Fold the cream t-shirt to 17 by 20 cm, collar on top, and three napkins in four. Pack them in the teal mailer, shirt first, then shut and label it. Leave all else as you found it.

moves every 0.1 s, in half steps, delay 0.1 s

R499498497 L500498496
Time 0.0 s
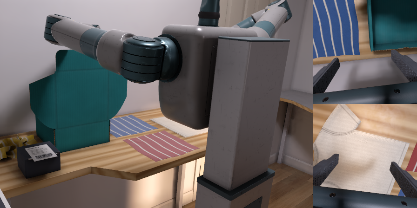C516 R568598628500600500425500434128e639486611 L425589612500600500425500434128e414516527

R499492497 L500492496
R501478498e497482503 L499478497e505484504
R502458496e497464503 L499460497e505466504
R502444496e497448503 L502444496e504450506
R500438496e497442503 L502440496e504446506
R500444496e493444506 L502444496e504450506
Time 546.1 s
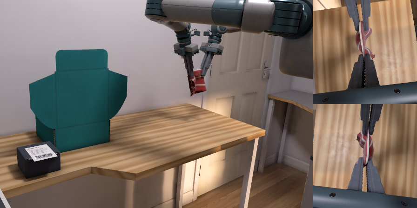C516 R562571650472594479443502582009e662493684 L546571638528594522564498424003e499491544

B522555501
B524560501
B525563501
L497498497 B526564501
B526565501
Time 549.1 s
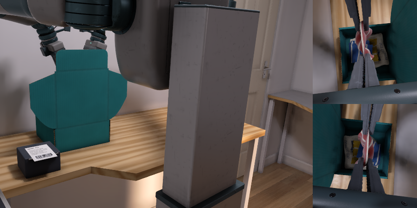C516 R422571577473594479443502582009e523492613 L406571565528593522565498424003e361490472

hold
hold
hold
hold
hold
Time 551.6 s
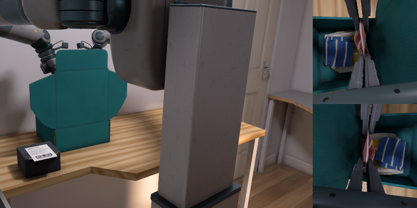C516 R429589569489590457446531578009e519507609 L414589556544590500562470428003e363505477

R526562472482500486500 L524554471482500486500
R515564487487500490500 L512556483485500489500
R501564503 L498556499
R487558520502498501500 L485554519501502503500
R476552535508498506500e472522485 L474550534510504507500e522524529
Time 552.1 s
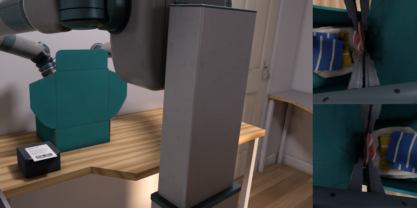C516 R433602564496585448449543574009e516517607 L417600552552585490559457432003e366514479

R467546544515498511500 L466546542517504512500
R464544547519498515500 L462544546519502515500
R464544547521500516500 L464546547521500516500
R464544547523500517500 L464548547520500518500
R466546546523500517500 L465552544521500516500
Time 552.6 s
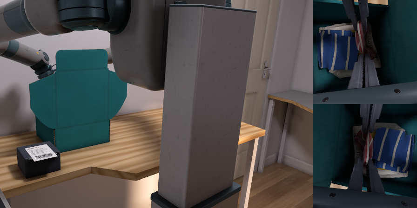C516 R427612573491589455445533577009e513521605 L411610560545589497560467427003e369518483

R468548543521500516500 L467552540521500516500
R476542533518500514500 L475546532518500514500
R483532523513500510500 L480536524513500510500
R492518514 L490522513508500506500
R496508505
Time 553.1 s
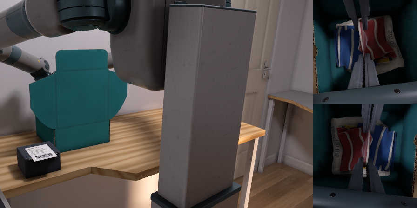C516 R421621581482593467442517580009e511524603 L404621568536593509562483424003e371523485

hold
hold
hold
R501496498502500501510 L501496498500500500510
R500492500502500501512 L500496500500500500518
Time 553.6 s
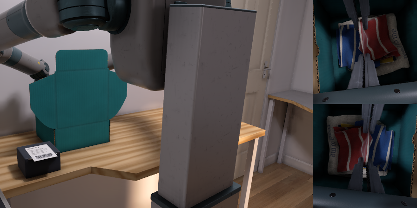C516 R420622582481593469442515580009e511525603 L404622569535593510563485424003e371524485

R500492504 L497496501502500501500
R499494506 L496496505
R495496511503500503500 L490496509505500504500
R490498517505500504500 L485496515506500505500
R485498524508500506500 L480496520508500508500
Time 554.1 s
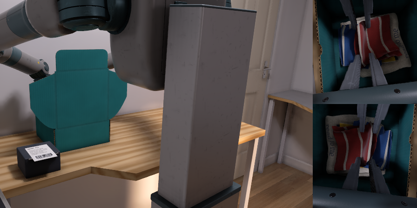C516 R419622583480593470442514580021e511524603 L402622570534593512563486423021e371523485

R483496528510502507500 L479494521508500506500
R484490526509502509500 L479490521509500509500
R488482521509500509504 L481482518510500507504
R493462515508500506500 L487464510508500506500
R499440506506500505505 L493442501506498505505
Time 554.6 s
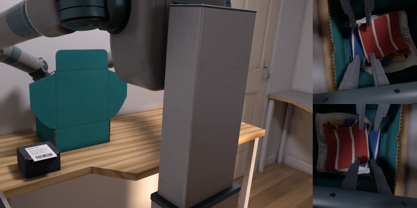C516 R416620588476594475442506581025e511523604 L398620575530594517563494423025e371522485

R510418498 L500420489
R519406487504500502504e523440521 L508406477503500503504
R527402479502500501500e530436522 L513402466
R532410477e529440519 L514408463
R526436481 L511436470
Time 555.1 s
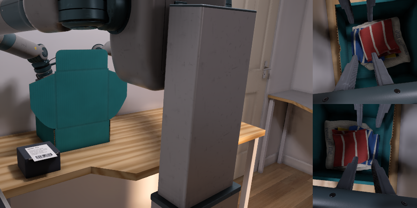C516 R418604587473594478442502581034e516513608 L398604572527594520564498423034e366512480

R516464488 L508464482499500497500
hold
hold
hold
hold
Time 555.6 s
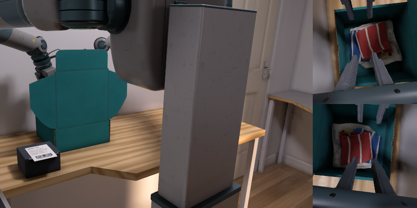C516 R421598586474594478442503581034e519507610 L399598569528594520564497423034e363507477

R507474499503498499500 L494474489498502504500
R512450499504498495496 L485450476497502507496e493460497
R522424499509496491500 L473422462495504511500e486436483
R534408498509496489500 L469408447492504512500
R544398494510496487500 L468400435490504513500
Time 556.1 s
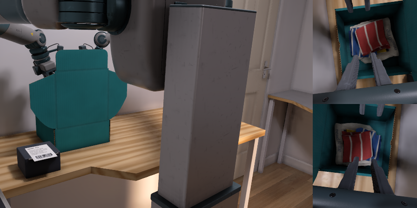C516 R423590586477595480441502581030e520503610 L397590566525595518563498422030e361501475

R553398493510496487496 L471398428490504513496
R565400492513496486500 L473400422489504515500
R574402491513498486500 L476402417489502515500
R584408487512498488500 L483408411490502513500
R591412482510500487494 L490412404492500514494e489432440
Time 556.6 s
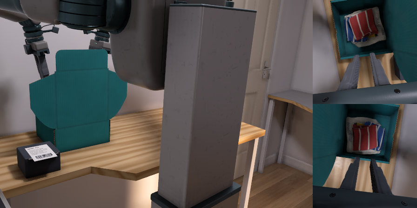C516 R435570585485598488439501579026e525488612 L391570551515598511561499421026e357485465

R596422471511500485500e545434498 L502422398489500515500e491434441
R599430459512500483500e537436495 L513430392488500517500e496436446
R600444444512500483500e525442494 L528444388486500516500e500444452
R595458435512500483500e514454493 L540458391486500516500
R575482439510500487500e501470494 L540482411488500512500
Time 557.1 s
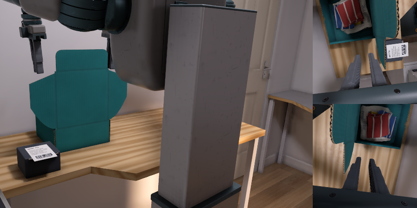C516 R454556578494600496439499579020e535474612 L392556530505600505561501421020e355472452

R552504451507500490500e491488496 L532504438
R528512471 L521512463
R513510486 L511510485497500501500
hold
R504500495 L503500497
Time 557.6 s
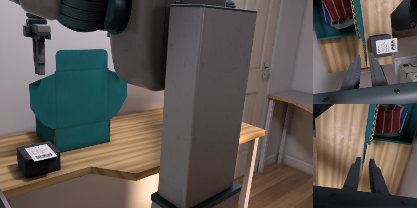C516 R462556571500600500439499579020e535470611 L397556520500600500561500421020e356468448

hold
hold
hold
R503514499 L503514499
R504530502 L504530500
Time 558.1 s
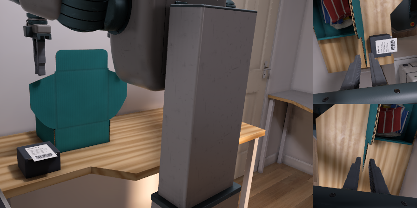C516 R462556570500600500439500579020e535471611 L397556520500600500561500421020e356468449

R504542500 L504542500
R504544502500500500493 L504542500500500500493
R503534499 L503534499
R501524498 L503524499
R502512496 L502514496
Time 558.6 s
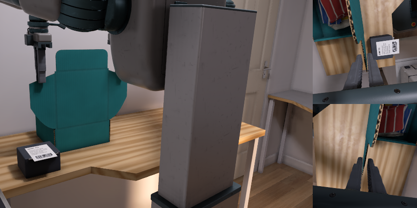C516 R463564571500600500439500579013e534475612 L397564521500600500561500421013e355473450

hold
hold
R503500499500500500495 L503498499500500500495
hold
hold
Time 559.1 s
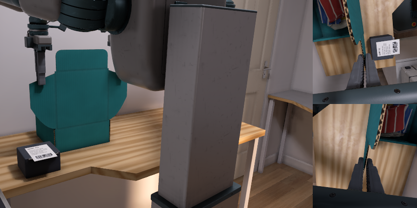C516 R463565571500600500439500579006e534476612 L397565520500600500561500421006e355474451

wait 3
R501498498500498500500 L501498498500502500500
R499498502500492500500 L499498502500508500500
R496498505500484500500 L496500505500516500500
R492498508500474500500 L494500508500526500500
R489498510500464500500e494500499 L492500512500536500500e501500512
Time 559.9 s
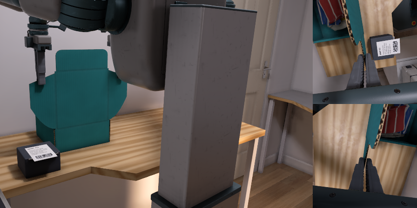C516 R462565571500600500436500577006e534477612 L397565521500600500558500419006e355474451

R486498511500458500500e491502500 L493498516500542500500
R485498513502454501500e489502500 L494498519502546501500
R484498511502452501500e487502499 L495498522502548501500
R481498509499450502500e486506498 L497498523502550501500
R479498508499450502500e486504498 L498498523502550501500
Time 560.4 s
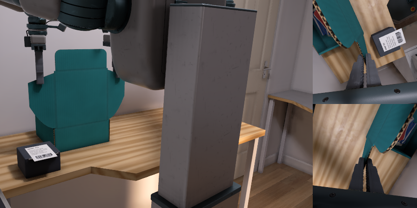C516 R460565574501600500417500556007e532477612 L395565524500600500533500406007e355474453

R477498507499450502500 L500498524502550501500
R476498505499450502500 L504498526500550500500
R475498502499450502500 L505498524500550500500
R476498500499452502500 L506498525503548499500
R477498498501456503500 L508498521503546499500
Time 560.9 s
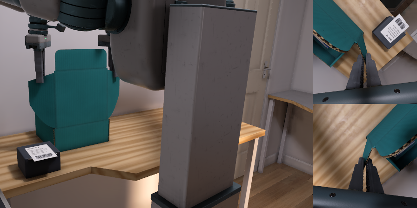C516 R456565576501600500403501525007e530477611 L394565529500600499499499400007e356475457

R484498497501468503500 L508496517503532499500
hold
hold
hold
L504498500
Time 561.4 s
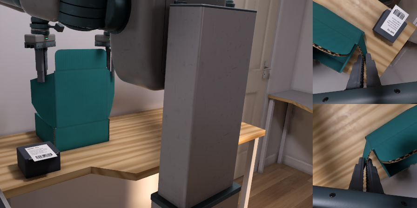C516 R453565576500600500400500505007e528478611 L395565532500600500479500402007e357476459

hold
R497498497499496502500 L504498500501504498500
R493498497500484500500 L506498505501516498500
R488498497500470500500 L507498510500530500500
R484498497500460500500 L509498515502540501500
R482498496499456502500e482502496 L508498517502546501500e506504520
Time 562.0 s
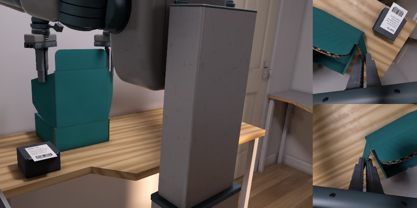C516 R452565576501600500400501495007e527478611 L395565533500600499469499405007e357476460

R482498496499454502500 L510498517501546498500e506504520
R480498495499454502500 L510498517501548498500e506504520
R481498494499452502500 L512496516501546498500
R482496492500452500500 L511496516503544499500
R482496492500452500500 L510496511502534501500
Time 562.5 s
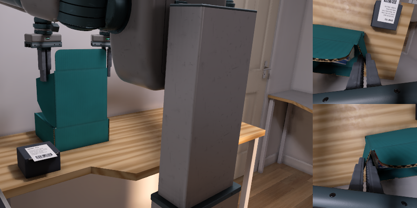C516 R448565576500600500407500463007e524478610 L396565536500600500441500419007e358476463

R483498490500454500500
R483498490499454502500 L505498502500510500500
R483498488499454502500
R483498488499452502500
R484498486500452500500
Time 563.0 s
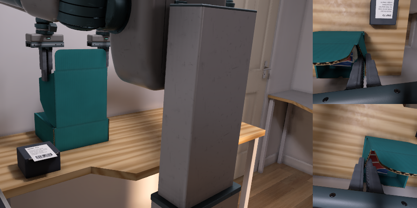C516 R444565575500600500424500435007e520479610 L397565537500600500431499427007e358477465

R486498487500454500500
R487498485502454501500e481498494
R488498484501454503500
R488496484499452502500
R490496483499454502500
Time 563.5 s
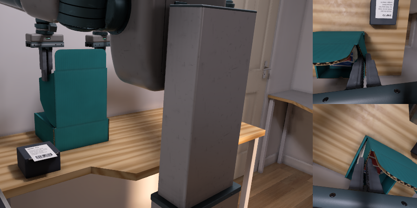C516 R442565572500600500449500414006e517480609 L397565537500600500431500427007e358477465

R490498483500454500500
R491498485500462500500
hold
R497498492499488502500
R500498496
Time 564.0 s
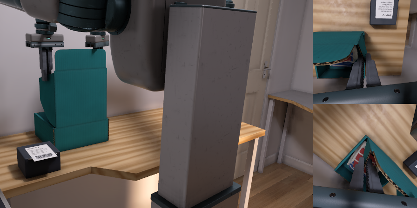C516 R440565570501600500472500404006e514480608 L397565537500600500431500427007e358477465

hold
hold
R501498494500486500500
R499498488500474500500
R496498485500462500500
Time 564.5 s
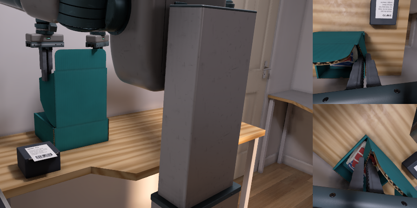C516 R440565570500600500477500403007e514481608 L397565537500600500431500427007e358477465

R497498483500460500500
R497498488500470500500
R499498493500486500506
R503498499500506500500
R503498503500520500500
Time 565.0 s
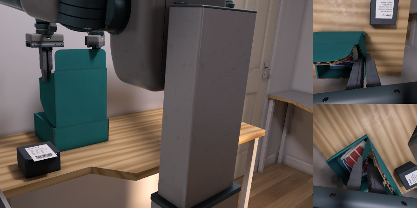C516 R439565568500600500497500400013e512481607 L397565537500600500431500427007e358477465

R505498504500526500500
R505498504500526500500
R506498507500530500500
R506498507500538500507
R507498510500544500500e506494501
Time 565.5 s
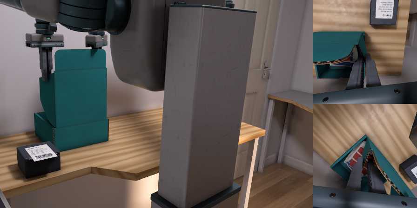C516 R439565569500600500478500402013e513481608 L397565537500600500431500427006e358477465

R507498510499548502504
R508498508499550502500
R508498508500550500504
R508498508500550500500
R508498508500546500500
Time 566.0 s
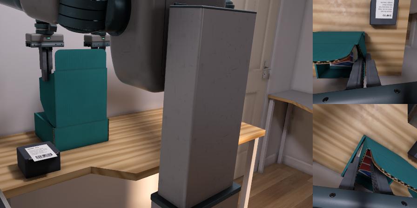C516 R440565571500600500447500415028e515480608 L397565537500600500431500427007e358477464

R506498505500534500500
hold
hold
hold
hold
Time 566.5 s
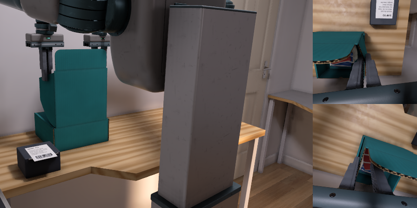C516 R441565572500600500432500426028e516480608 L397565537500600500431500427007e358477464

R503498499500500500517
hold
hold
hold
R501498498502500501515
hold
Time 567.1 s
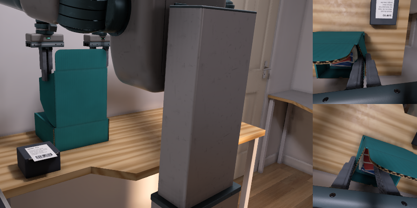C516 R441565572500600500432500426045e516480608 L397565537500600500431500427007e358477464

hold
hold
R502500501500500500492 L504500502500504500507
R501500503499502502481 L504500506500508500500
R501502507499504502500 L508502512500514500500
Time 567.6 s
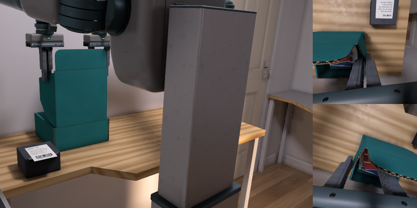C516 R441565572500600500432500426059e516480608 L397565538500600500431500427009e358477464

R500502509500506500488 L509502515500518500500
R501502512500506500500 L510502517500520500500
R500502511500506500488 L510502517502520501500
R500504511500506500500 L512502518503520499500
R500504509500506500495 L512502516503520499500
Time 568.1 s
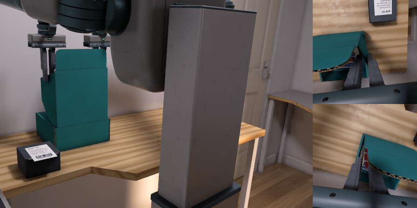C516 R441566574500600500430500429018e517480609 L398566540500600499423499436014e359478468

R501502507 L511502514501518498500
R499502506500504500500 L509502510500514500500
L506502507
hold
hold
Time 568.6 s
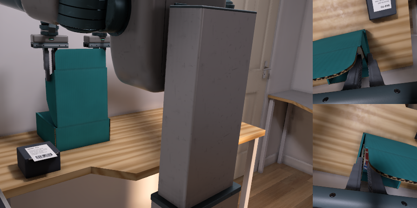C516 R440566576500600500427500431013e517481609 L399566543500600500417500445014e360479470

hold
R503498497499500502497 L503500499501500498497
L503500499501500498496
R502498496500500500497
L503498499500500500497
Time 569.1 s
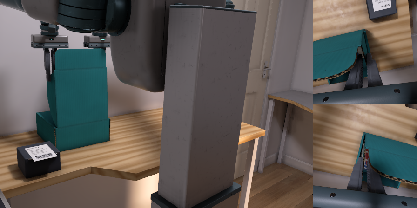C516 R441566576500600500427500431011e518481609 L399566544500600500416500445010e360479470

R501498498500500500497
L503498497500500500497
hold
hold
hold
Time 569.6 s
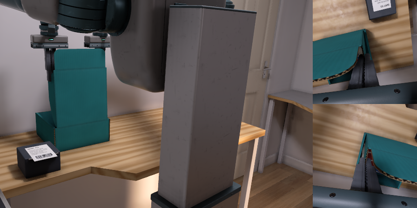C516 R441566577500600500428500431002e518481609 L399567543500600500416500445002e360479470

R498498495500502500508
L504498500500498500508
hold
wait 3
R494502504 L499500506
R491504511498502499500 L492504512499500497500
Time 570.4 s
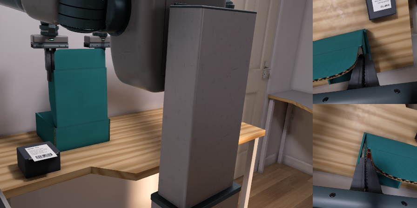C516 R441566576500600500428500431003e518481609 L399567543500600500416500445003e360479470

R482510520496502498500 L486508522497500497500
R477514527495502498500 L480514530498500495500
R473520532494502499500 L476518535496500494500e509520528
R469522534494502499500 L472522538496498494500e511518529
R469526534494502499500 L472526538496498494500e512524532
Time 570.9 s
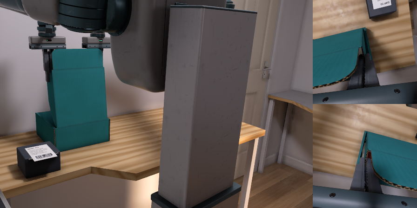C516 R438568581502600496428499431003e516484609 L396568547503600497416501446003e361482473

R470528533495502498500 L475528537497498497500
R472528529495502498500 L476528533497500497500
R475526526496502498500 L480526530499500497500
R481520518 L487520520501500498500
L492512512
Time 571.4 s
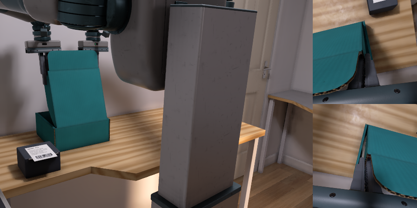C516 R432573587505599490427497432003e511489608 L390573554508599492417503445003e364487479

hold
hold
hold
R494508504498500499500 L497508507502500501500
R489514510496500498500 L492516512499500497500
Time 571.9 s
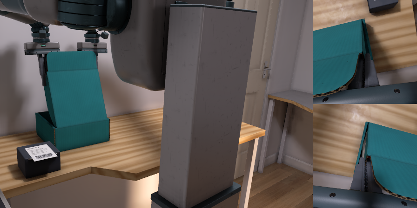C516 R431575589505599490427497432003e511490607 L389575556509599492417503445003e364488480

R484522517495500498500 L487524518497500497500
R480528520494502495500 L484528521495500496500
R480532520494502495500 L483532523495500496500
R480532520495502496500 L483532523495500496500
R482530516495500498500 L487532520497500497500
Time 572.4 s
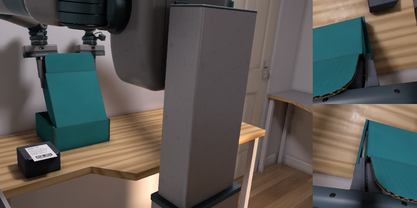C516 R429579592509598484427496432003e506494606 L387579559513598487417504444003e367492485

R485528513 L488530517
R490520509500500500500 L493520510503500499500
L498512505
R496506498 L500506500504500502500
hold
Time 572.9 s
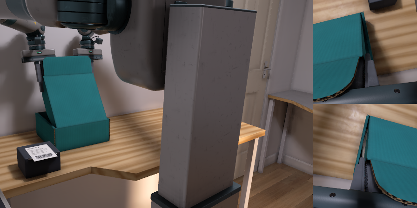C516 R426583595511597480426494433003e503498604 L384583562516597484417505444003e370496489

hold
R500502496502500501527
hold
R501500498
hold
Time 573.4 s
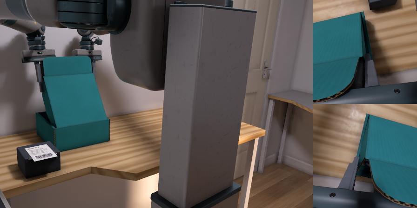C516 R426584595510598481426495433030e502498604 L384583562516597484418504443003e370496490

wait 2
R500478500
R497456501
R497432501
R501420503501502503500e504454502
R516430507500506511500
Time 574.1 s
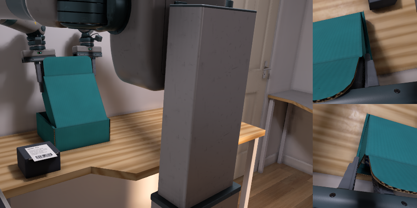C516 R425579596510598481426495433030e503495604 L384583562516597484418504443003e370496490

R536448518500510520500
R557468525497514527500
R568480530496518529509
R560490522492524527500
R543494512486532522504
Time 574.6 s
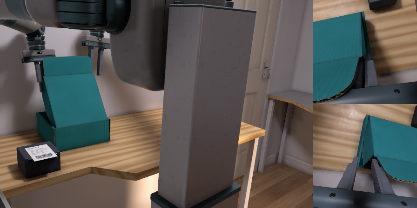C516 R432569599496598481423485438039e520490610 L384583562516597484418504443003e370496490

R524496504481538518500
R513498499478542514505
R510500498477542512500
R507500499477542512505
R507500499476542514500
